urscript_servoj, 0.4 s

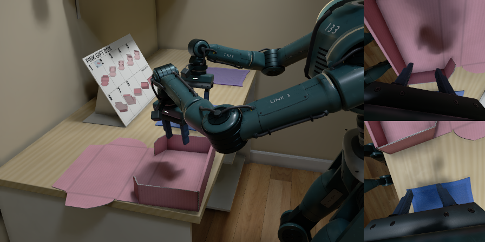R joints 48 30 -40 87 -121 102 -52, 513 -186 906, 1 18 -98, 100 -3 0, 60. L joints 65 16 -67 73 72 -93 118, 513 46 905, -9 -16 -98, 92 -40 -2, 56. Torso joints 429. Base. Camera 221 987 1441, 25 -86 -44, -96 -27 -2
servoj([0.8307, 0.5244, -0.7063, 1.5187, -2.1091, 1.7765, -0.9018]) # right
rq_move(115) # right
servoj([1.1307, 0.2840, -1.1624, 1.2824, 1.2547, -1.6249, 2.0572]) # left
rq_move(125) # left
set_torso([0.429])
set_base([0.000, 0.000, 0.0000])

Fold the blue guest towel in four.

servoj([1.1061, 0.2317, -1.1478, 1.3014, 1.1660, -1.5947, 2.4080]) # left
rq_move(116) # left
